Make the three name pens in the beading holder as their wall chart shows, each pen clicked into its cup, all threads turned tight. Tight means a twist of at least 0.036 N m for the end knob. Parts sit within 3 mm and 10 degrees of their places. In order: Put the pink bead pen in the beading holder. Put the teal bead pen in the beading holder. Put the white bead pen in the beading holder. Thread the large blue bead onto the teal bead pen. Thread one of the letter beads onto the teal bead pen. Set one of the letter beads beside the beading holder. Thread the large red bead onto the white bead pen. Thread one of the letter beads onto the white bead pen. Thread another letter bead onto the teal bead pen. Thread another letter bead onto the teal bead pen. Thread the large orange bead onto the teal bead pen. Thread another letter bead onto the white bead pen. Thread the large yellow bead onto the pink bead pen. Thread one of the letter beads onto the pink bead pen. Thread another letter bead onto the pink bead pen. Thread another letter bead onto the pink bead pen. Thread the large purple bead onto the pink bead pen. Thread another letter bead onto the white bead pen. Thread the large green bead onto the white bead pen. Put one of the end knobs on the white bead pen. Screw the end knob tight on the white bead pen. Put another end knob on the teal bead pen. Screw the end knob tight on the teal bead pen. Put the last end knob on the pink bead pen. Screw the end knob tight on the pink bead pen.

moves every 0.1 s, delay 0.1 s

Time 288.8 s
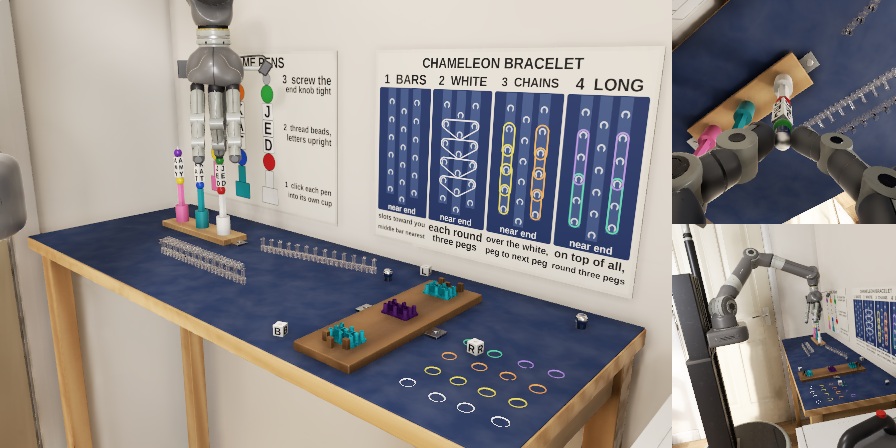C515 R447539532500600500503500400010t500482676i530599675m500514678r470599675e378434470

R499500500500552500500
R499499500500552500500
R500499500500551500500
R500499500500542500500
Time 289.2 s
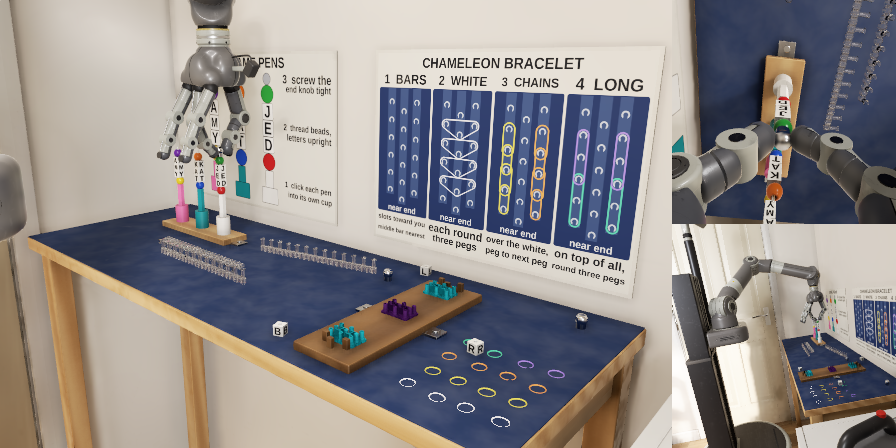C515 R446539532500600500429500429010t500482676i530599675m500514678r470599675e369443475

R500500500500531500500e486526513
R500499500500516500500
R499499500500504500500
hold
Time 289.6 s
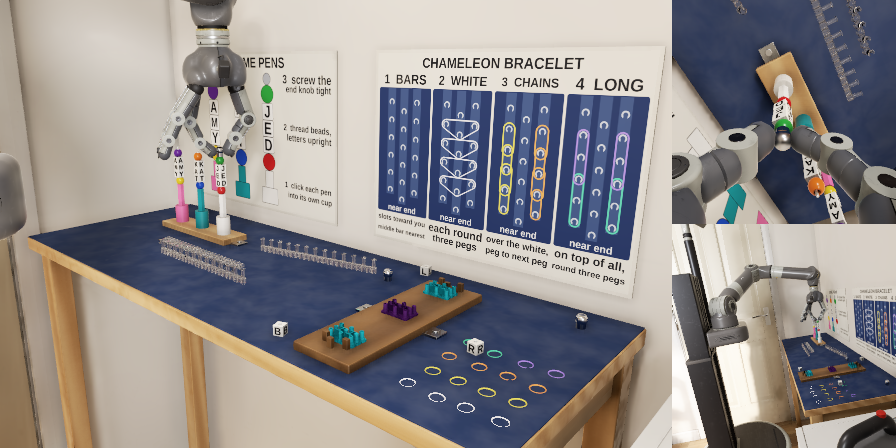C515 R446539532500600500404500471010t500482676i530599675m500514678r470599675e364452480

R500499500500500500500
hold
hold
hold
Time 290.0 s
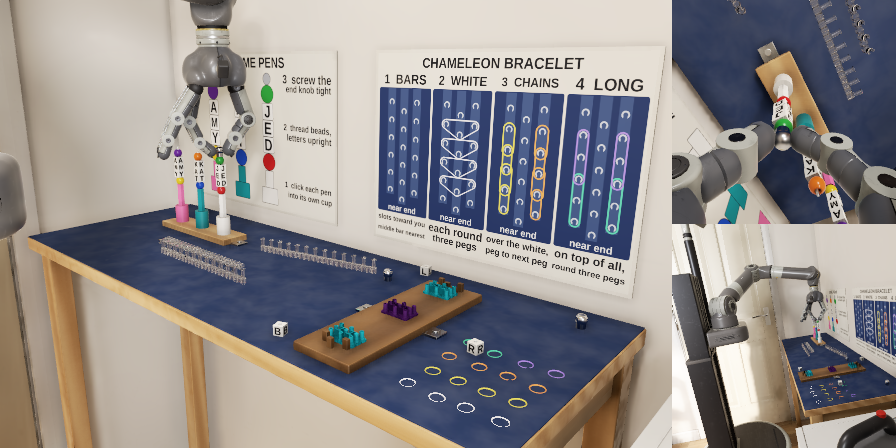C515 R446539532500600500404500471010t500482676i530599675m500514678r470599675e364452480

hold
R500500500t500505498m500493497
Rt500501500m500499500
Rt500498500m500501500
R500498500500498500500t500497500m500502500
R500493499500487500500t500496500m500504500
R500487499500473500500t500496500m500504500
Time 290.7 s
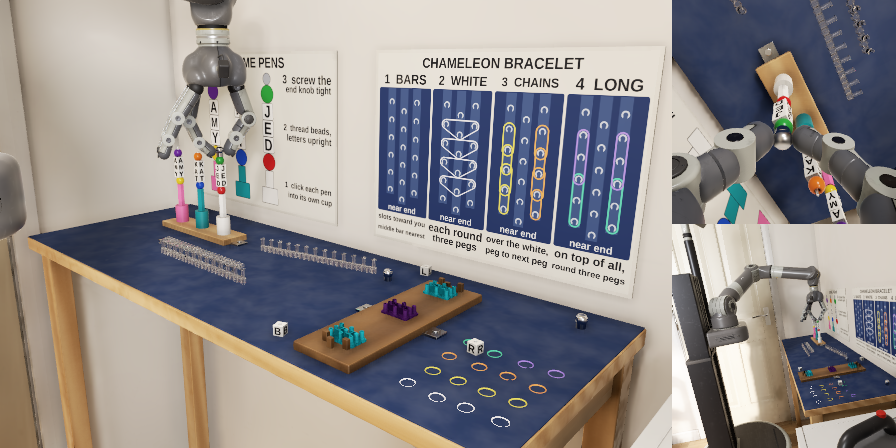C515 R446539532500600500405500470014t500479676i530599675m500516678r470599675e364452480

R500485499500459500500t500498500i500506497m500504500r500506497
R501488500500449500500i500514491r500514491
R501494500500446500500i500514491r500518488
R501498499500445500500i500512491r500515489
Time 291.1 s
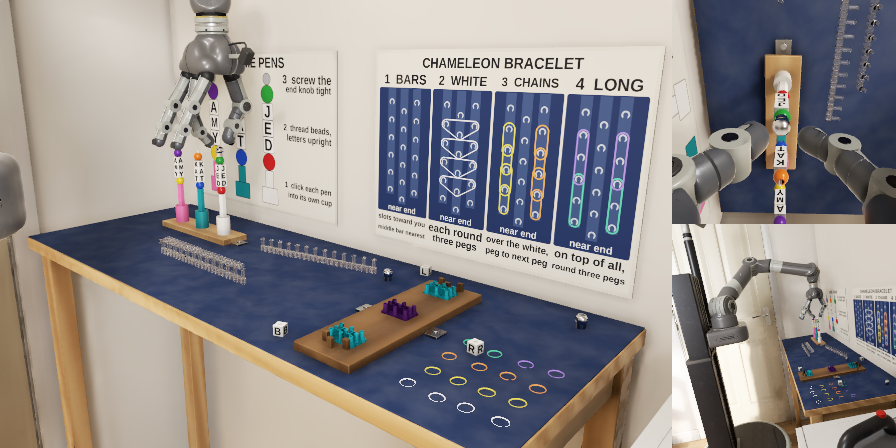C515 R446533532500600500438500422021t500477676i530605672m500521678r470605672e369441474

R500499499500445500500i500513490r500512491
R500499500500445500500i500511491r500508493
R501499500500445500500e518486488
R500500500500445500500
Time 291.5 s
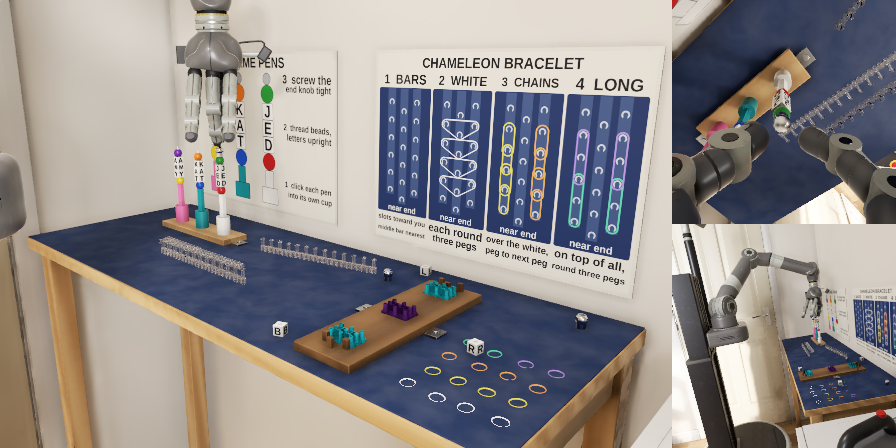C515 R446533532500600500518500402022t500477676i530621660m500521678r470622660e378431468

R497500497500445500500
R495499494500445500500
R494499493500445501500
R494499494500445501500
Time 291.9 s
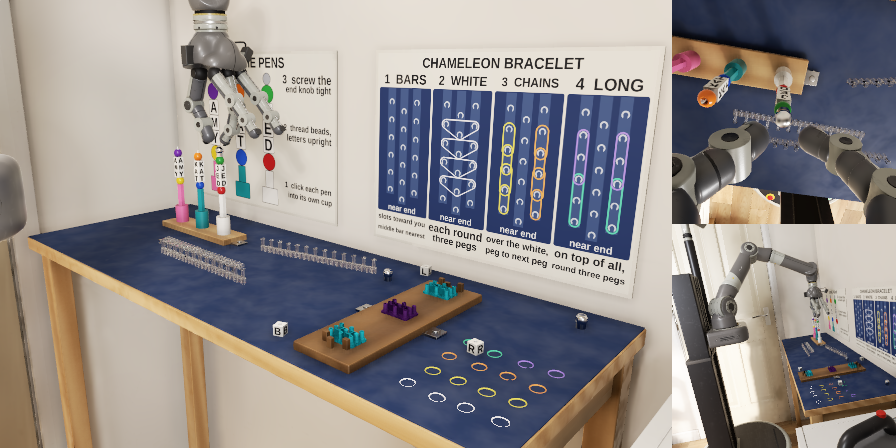C515 R445533530501600500587500450022t500477676i530624657m500521678r470624657e386425462

R496500496500445500500
R499499499500445500500
R500500500500446500500e513496494
R500500501500448500500
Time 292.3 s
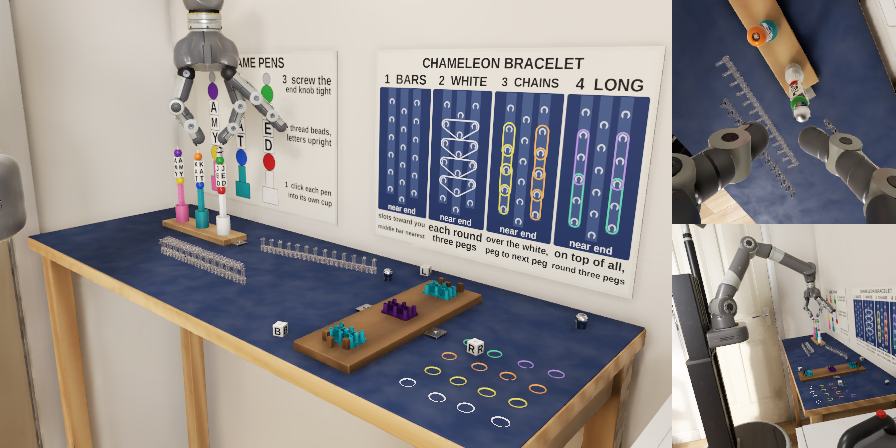C515 R444533529500600500594500533022t500477676i530624657m500521678r470624657e393420456

R499500500500448500500
R500499500500448501500
R501499500500448500500
R500500500500448500500
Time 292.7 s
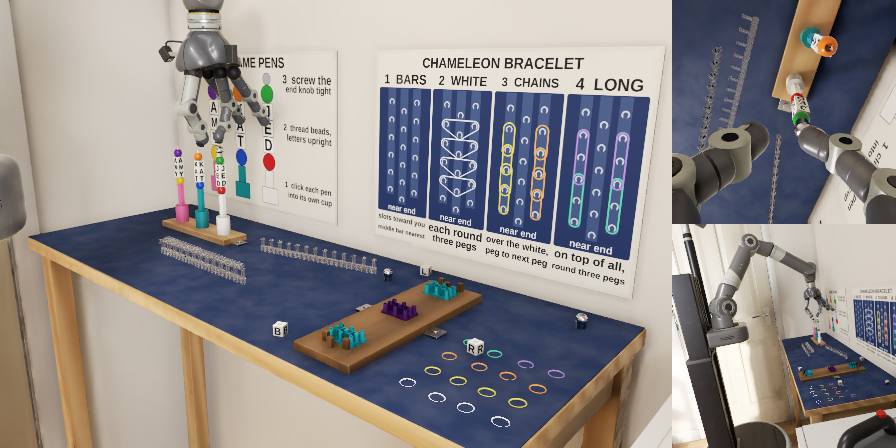C515 R443533529500600500540500591022t500477676i530624657m500521678r470624657e399419453

R501500502500448500500
R504500505500449500500
R506500506500450500500e512503502
R506500506500450500500e511503502
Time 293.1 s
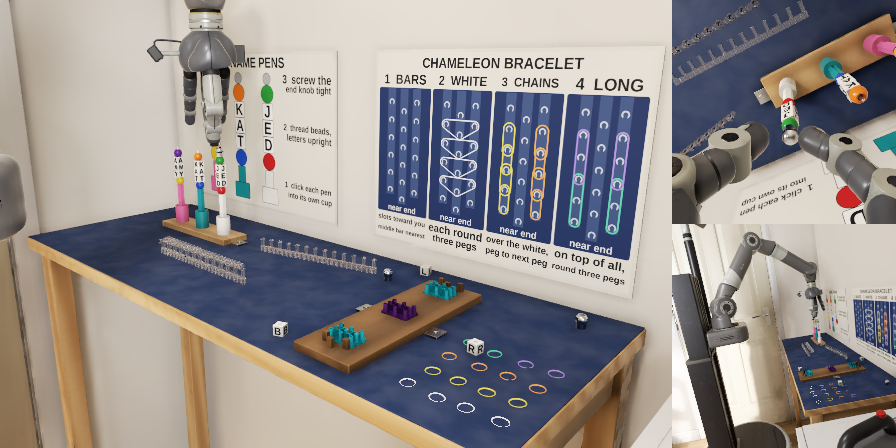C515 R444533530500600500462500592022t500477676i530624657m500521678r470624657e405419451

R505502505500453500500
R503507502500461500500
R501512500500473500500
R500513500500487500500
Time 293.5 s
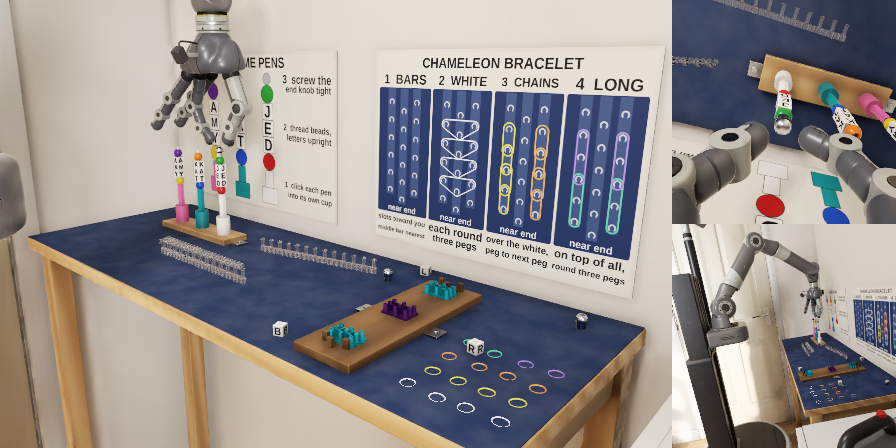C515 R446534532500600500411500546022t500477676i530624657m500521678r470624657e410420452

R500511499
R500506499
hold
hold
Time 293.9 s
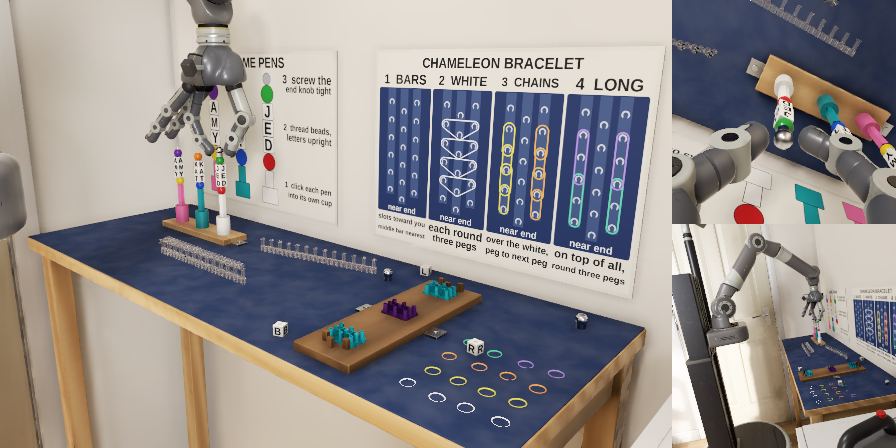C515 R446539532500600500406500535022t500477676i530624657m500521678r470624657e412421453

R499501501t500505500m500494500
R499502501
Rt500505500m500494500
Rm500494500
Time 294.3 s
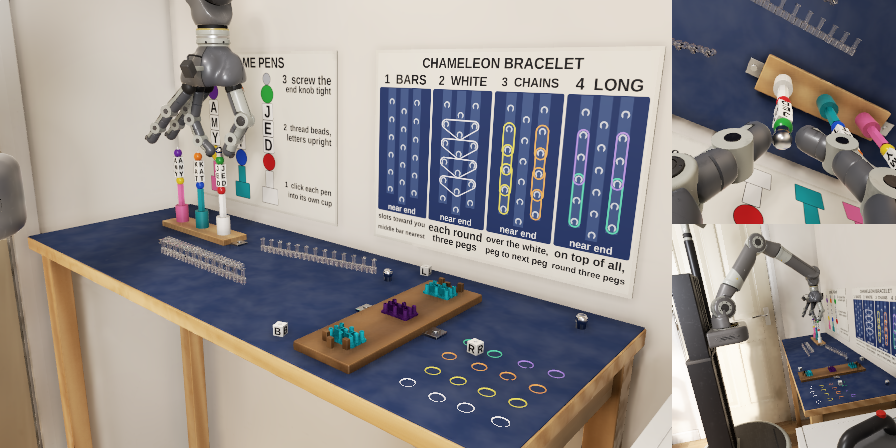C515 R446539532500600500406500535015t500479676i530624657m500517678r470624657e412421453

Rt500501499m500498499
Rt500504498i500499501m500494497r500498501
Rt500507497i500493506m500490495r500493506
R500500500500502500500t500509497m500488495r500492506
R500499500500513500500i500492506r500492506
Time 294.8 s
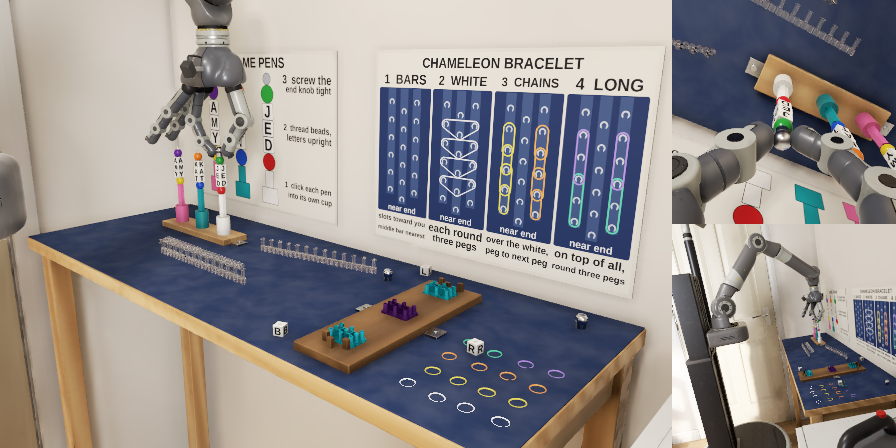C515 R446539532500600500406500535011t500481676i530623659m500515678r470622659e412421453

R500499501500526500500i500492506r500492506
R500499501500539500500i500492506r500492505
R500499500500549500500i500492505r500492505
R500499500500554500500i500492505r500492505
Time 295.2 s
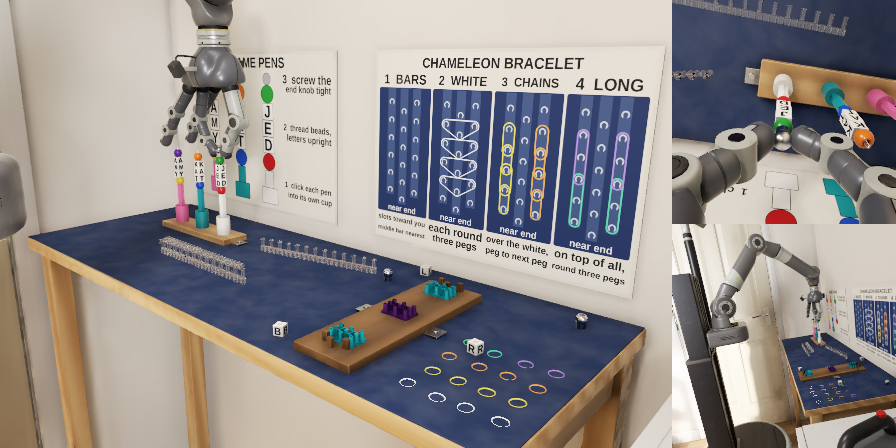C515 R446539532500600500426500567010t500481676i530613666m500515678r470612667e409422455

R500499500500554500500i500492505r500492505e484502507
R501499500500554499500i500492505r500492504
R500499500500554499500i500492504r500492504
R500499500500554500500r500493504
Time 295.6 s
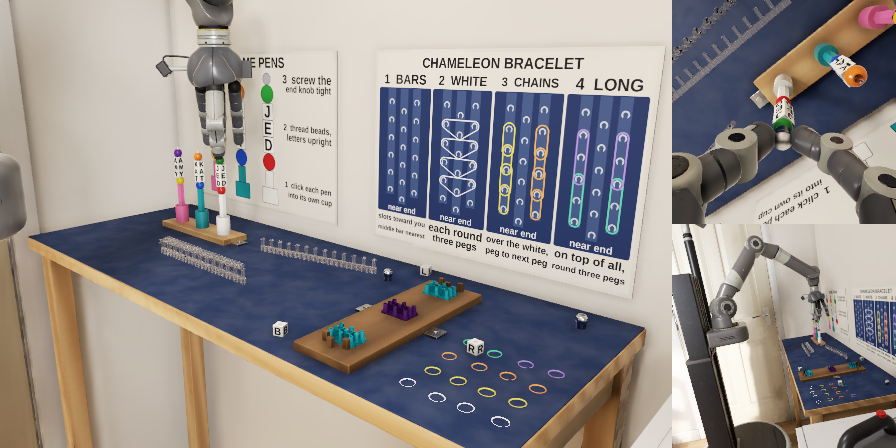C515 R446539532500600500501500600010t500481676i530603672m500515678r470602672e403423458

R501499499500554500500
R500499499500554500500i500496502r500497502
R500499499500554500500e482505508
R500499500500554500500
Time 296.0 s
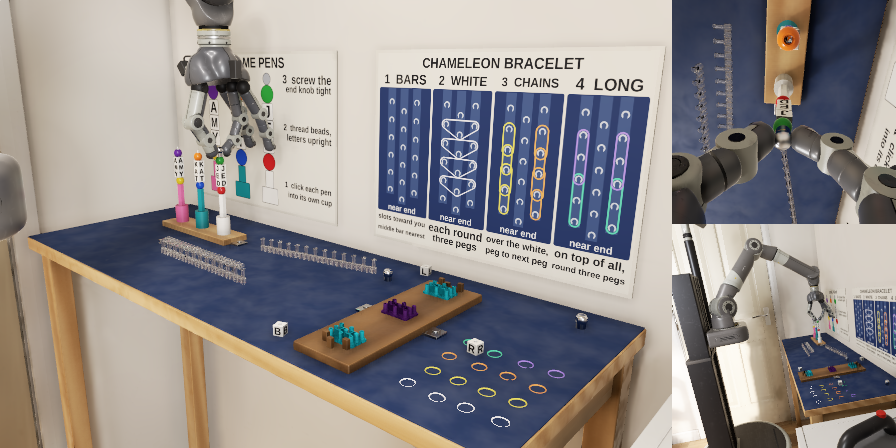C515 R446539532500600500575500566010t500481676i530597675m500515678r470596676e397424460

R500499500500554500500
R500499499500554500500
R500499499500554499500
R500500499500554499500
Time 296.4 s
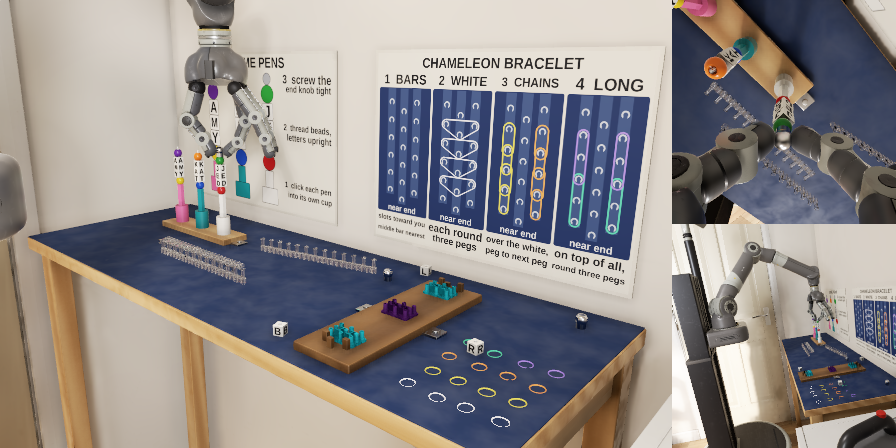C515 R447539532500600500599500489010t500482676i530594677m500515678r470595676e389427464

R499499500500554500500e480512512
R499499499500554500500
R500500500500554500500
R500499500500554500500
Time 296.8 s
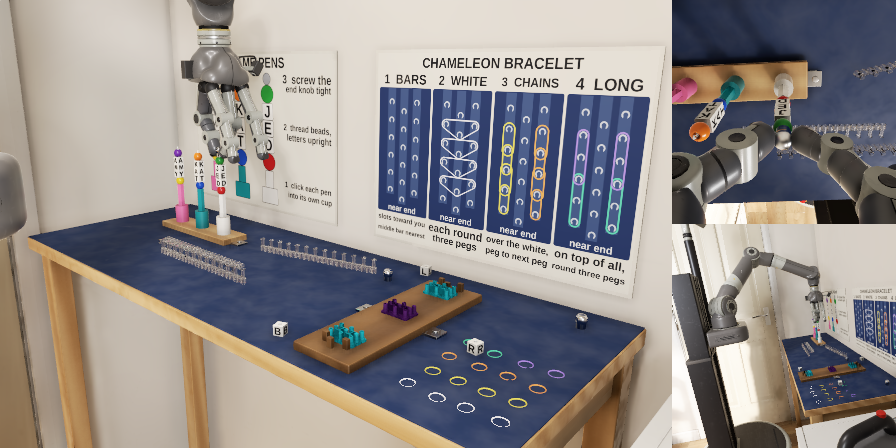C515 R447539532500600500558500418010t500482676i530594677m500515678r470595676e380432469

R499499500500553500500
R499499500500553500500
R499499500500554500500e480525514
R500500500500554500500
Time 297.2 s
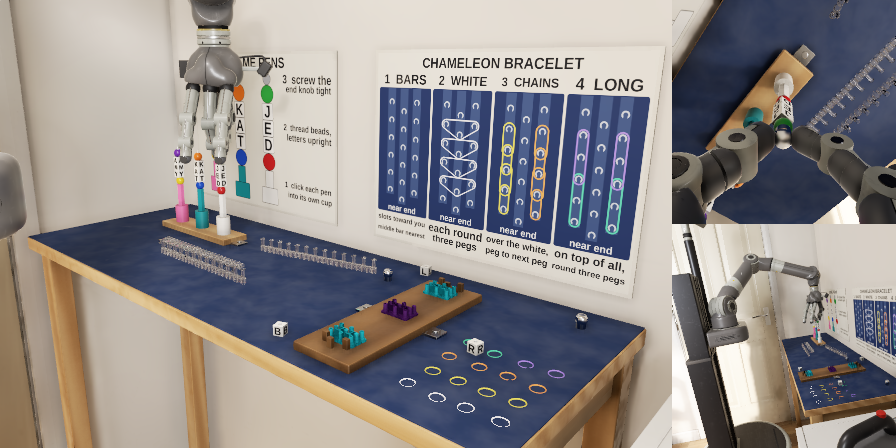C515 R446539532500600500478500402010t500481676i530594677m500515678r470595676e372440474

R500500500500552500500
R501500499500544500500
R502500498499533500500
R502500498499517500500
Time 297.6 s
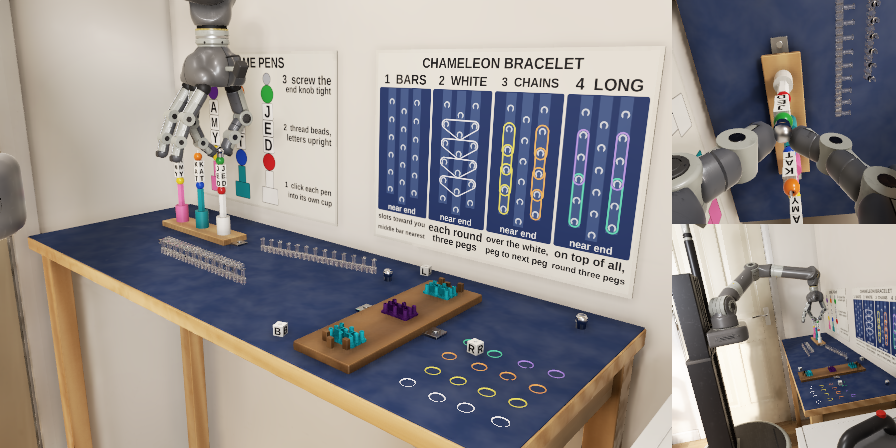C515 R446539533500600501416500445009t500482676i530594677m500513677r470595676e364451479

hold
R502500496500500500500
hold
Rt500506498m500493498
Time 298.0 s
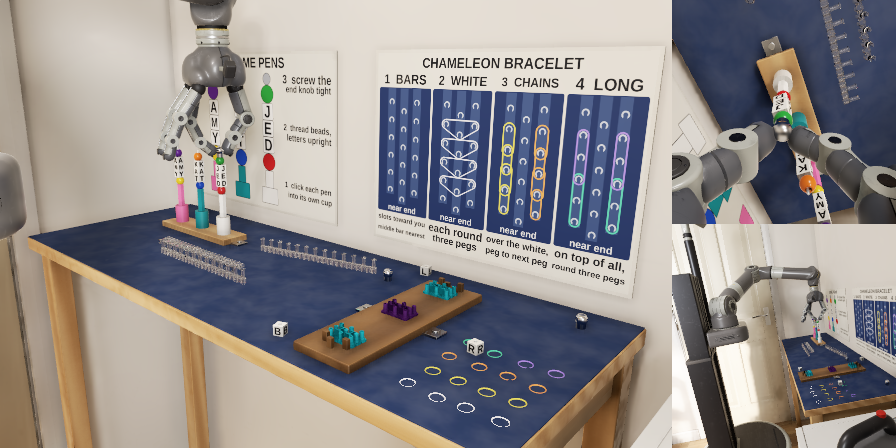C515 R446539533500600500409500459008t500482676i530594677m500513677r470595676e363454480

R502501497t500502499m500498499
Rt500499500m500501500
Rt500498500m500502500
Rt500497500m500503500
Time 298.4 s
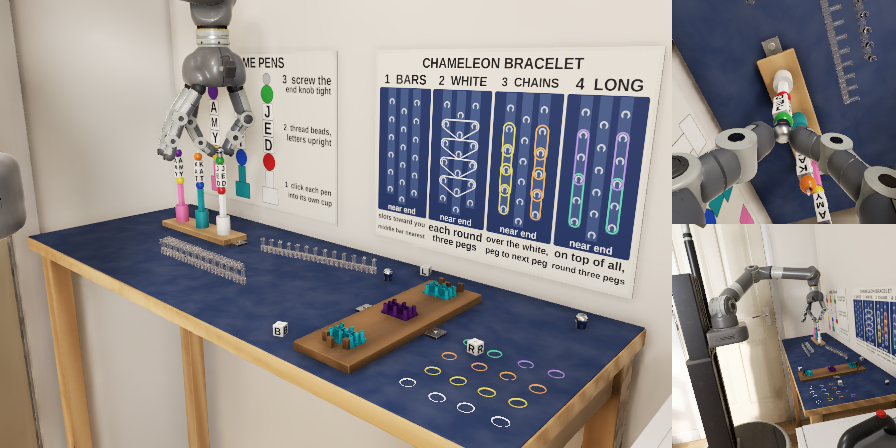C515 R446539533500600501409500459011t500481676i530594677m500515678r470595676e363454480

R501496498t500496500m500503500
R500490499t500495500i500515492m500505500r500514492
R500487500t500498500i500522487r500519489
R500488500i500523486r500520488
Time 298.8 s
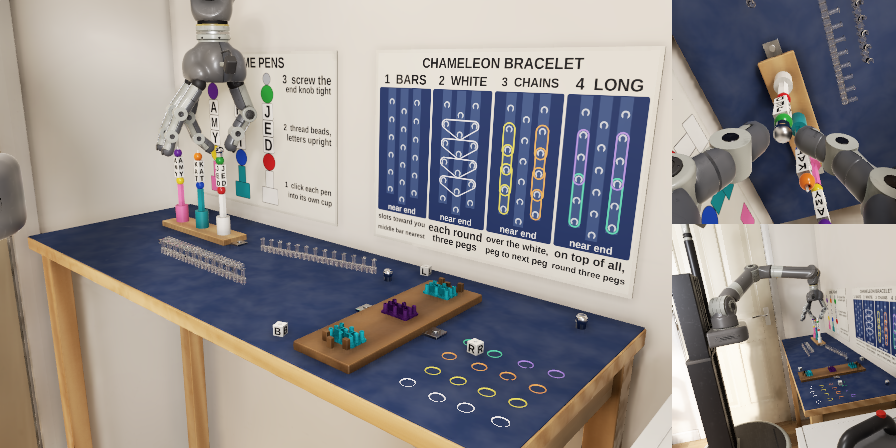C515 R446536532500600500409500459020t500476676i530602673m500519678r470601673e364452480

R500493500i500516489r500517488
Ri500510492r500512491
hold
Ri500503497r500504497
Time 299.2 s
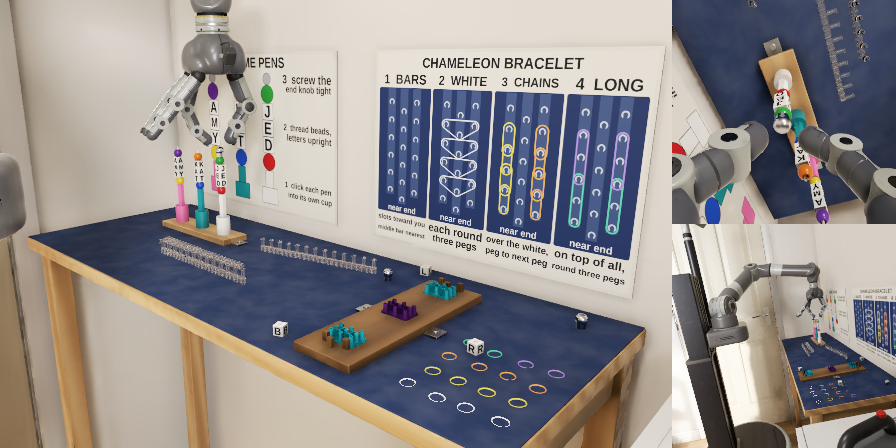C515 R446534532500600500409500459022t500476676i530622660m500521678r470622659e364451479

Ri500504496
Re505490495
Rr500501499e511480490
R501499499i500505496e513477488
Rr500502498e514477488
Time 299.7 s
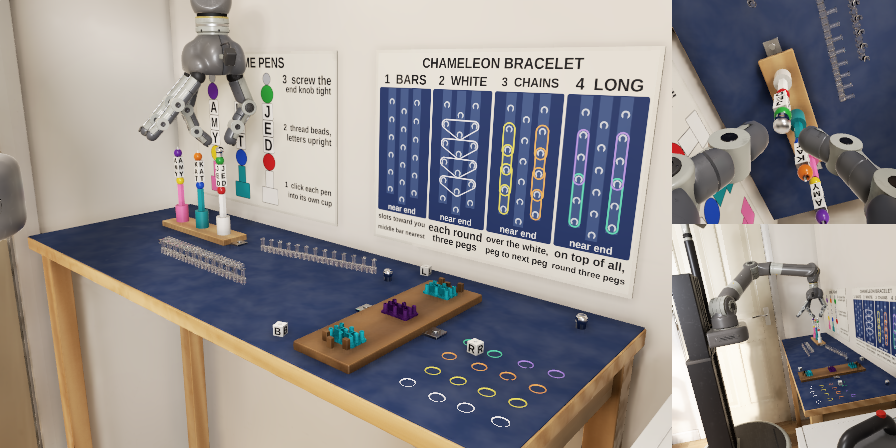C515 R446534532500600500409500458022t500476676i530622660m500521678r470623658e366447477

Ri500503497e515478488
Re516480488
Re516482488
Rr500503497e515484489
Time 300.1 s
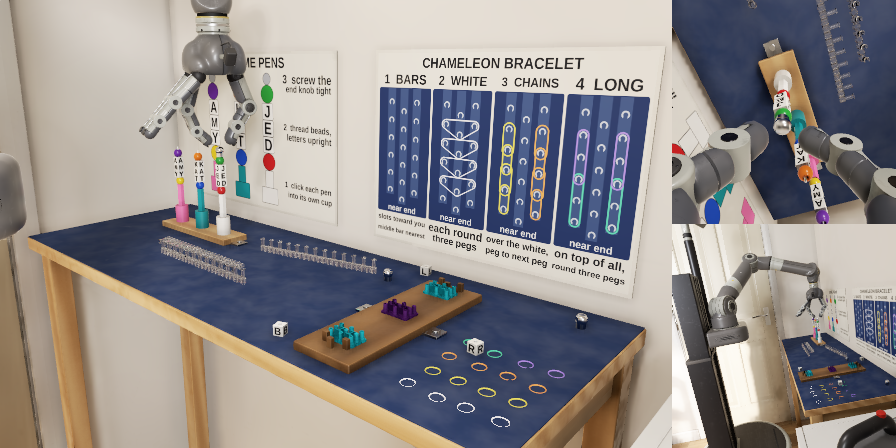C515 R446534532500600500409500458022t500476676i530625656m500521678r470623659e373437472

Re511489492
hold
hold
R504498495500499500500t500498500m500502500e498501501
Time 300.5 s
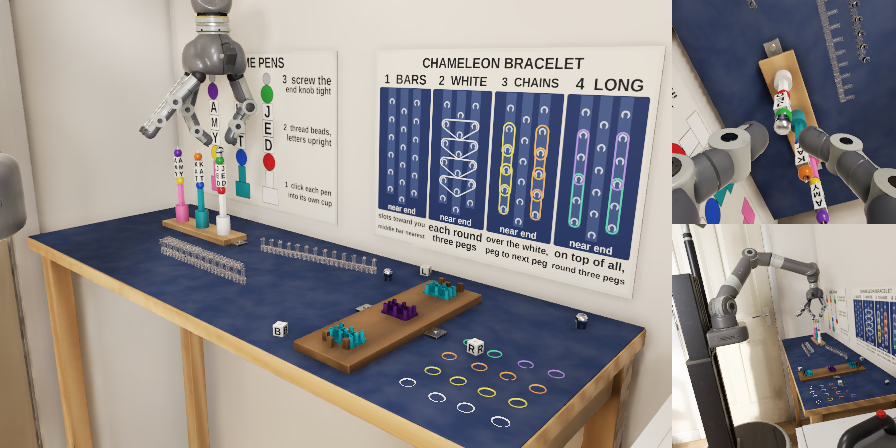C515 R446534532500600500409500458022t500476676i530625656m500521678r470623659e378432468

R511498487500498500500e497502502
R522501476500495500500m500502500e500504504
R533505468500492500500e510501502
R542512463500490500500
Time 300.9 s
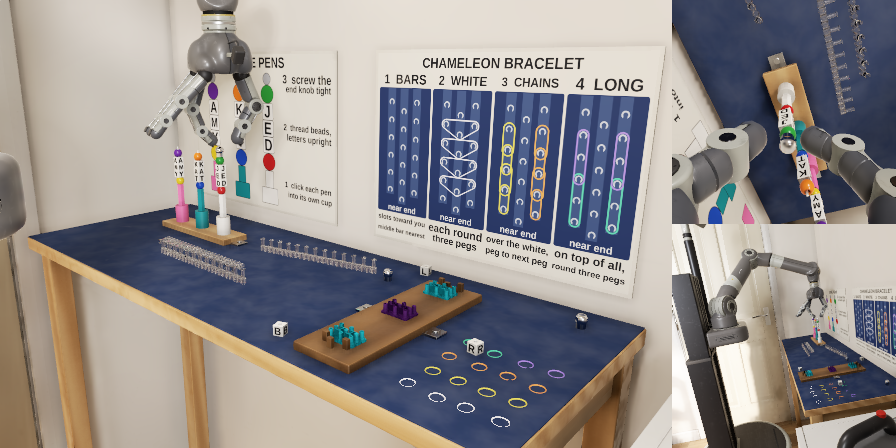C515 R451534526500600500411500455025t500475676i530625656m500523678r470622659e377433469

R547519460500490500500
R548524461500490500500
R548526463500490500500
R548528464500490499500
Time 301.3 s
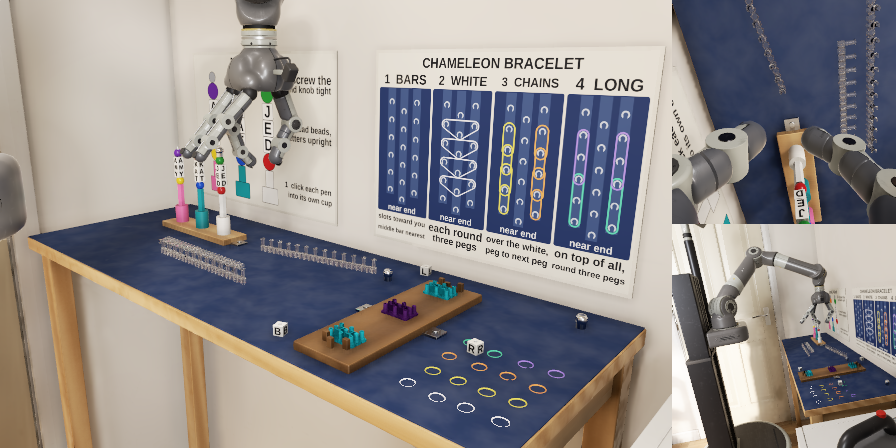C515 R471542510499600500419500441026t500474676i530625656m500523678r470622659e390433470

R547529465500491499500
R546530466500494499500i500499501
R547531467500496499500
R547532467
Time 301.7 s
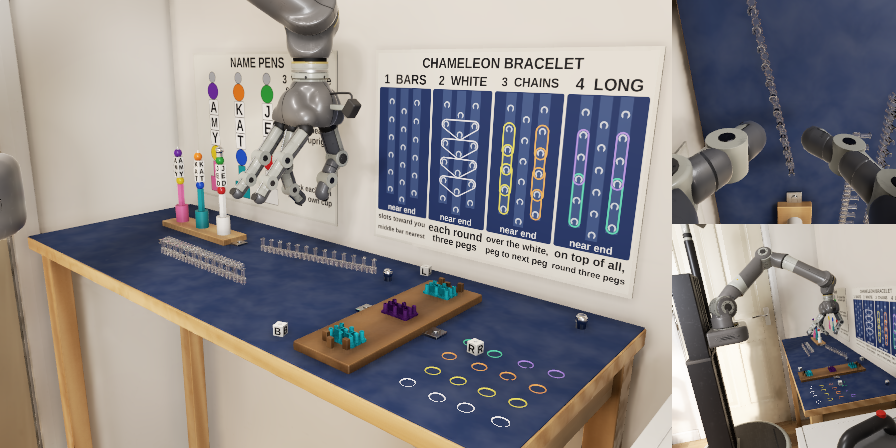C515 R493555495500600500428499431026t500474676i530625656m500523678r470622659e409439472

R546532467
R542530470e544519491
R536527474
R525519482
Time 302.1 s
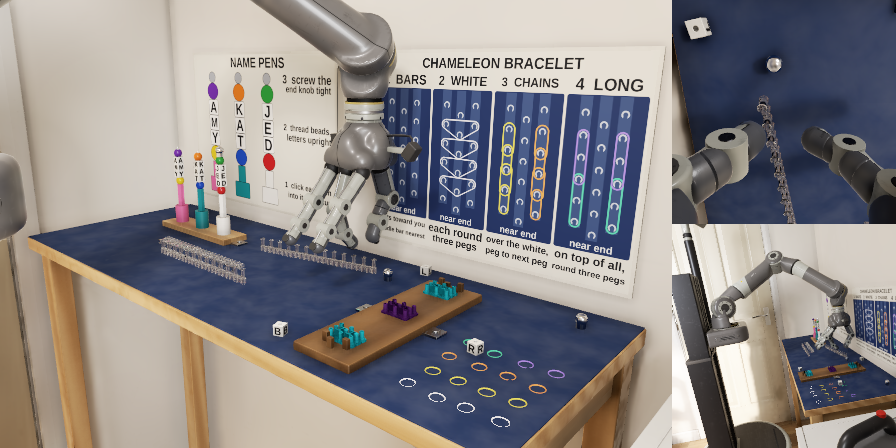C515 R513569481499600499429499430026t500474676i530624657m500523678r470622659e429448471

R514512491
R506505497
hold
hold
